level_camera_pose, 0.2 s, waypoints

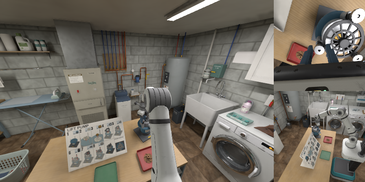R 55 569 660, -1 100 0, 61 0 79, 34. Base. Camera 780, 0 39 92, 100 0 0
R514642415499600500561500579034 B500500500

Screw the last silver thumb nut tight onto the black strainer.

R514642415499600500515500599034
